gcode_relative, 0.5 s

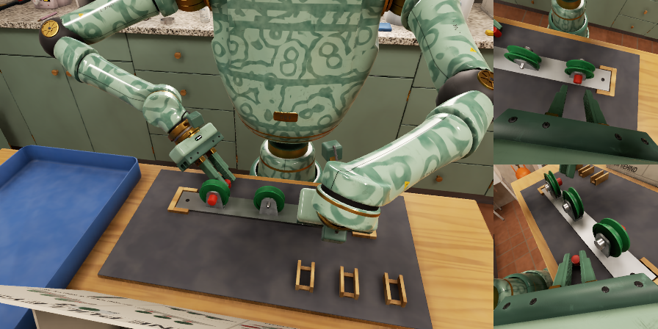R 349 -106 27, 30 70 -65, 92 -40 0, 16. L 462 108 62, -55 -3 -83, 0 100 -4, 32. Base. Camera 894 58 522, -76 -16 -62, -19 98 -2

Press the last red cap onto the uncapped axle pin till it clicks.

T1 G91 G1 X1.5 Y1.2 Z19.5 A-0.4 B1.5 C-0.3 S0.0
T2 G91 G1 X-0.2 Y-0.3 Z4.1 A0.1 B-1.0 C0.0 S31.6
